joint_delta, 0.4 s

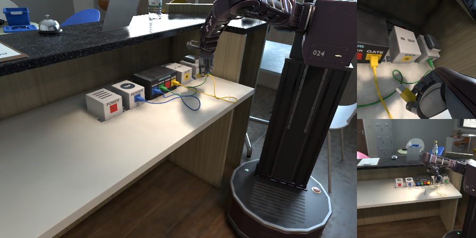R joints 109 20 114 132 -95 -28 15, 109 -455 851, 13 10 -99, -91 -39 -15, 8, tips 14 27 104, 17 51 105, 3 45 105, -10 42 103, -23 43 91. Torso joints 602. Base. Camera 1160 -147 1257, -80 -31 -51, -39 92 4

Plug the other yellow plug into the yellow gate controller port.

R499498501499498500504492t502520492i499488496m501495497r500499500l500500500 B465499520
